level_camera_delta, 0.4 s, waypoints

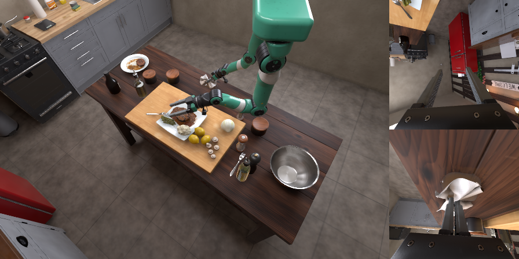R 45 1199 1276, -52 78 36, -57 0 -82, 2. L -170 835 683, -94 34 -1, 2 0 -100, 58. Base. Camera 2119, -5 83 55, 100 6 0

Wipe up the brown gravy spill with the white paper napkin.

R487500468499500499498 L500500500 B500500500
